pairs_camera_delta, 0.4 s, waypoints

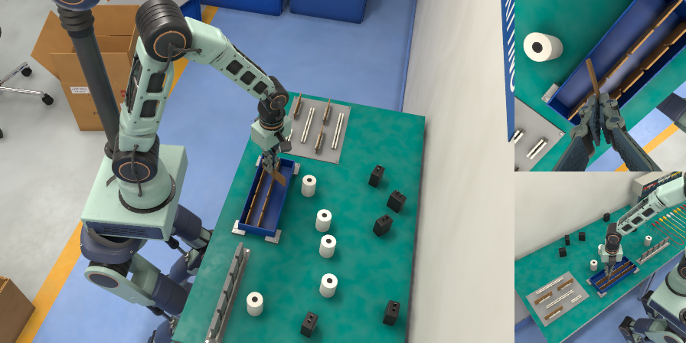R 39 -18 1424, 1 61 79, -75 53 -40, 2. Base. Camera 2000, 0 -62 -79

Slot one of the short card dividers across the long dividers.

position x=-30 y=+70 z=-55 rotation rx=-0.7 ry=-16.4 rz=-20.6 grip=-2 | base forward=+0 left=+0 turn_left=+0.0
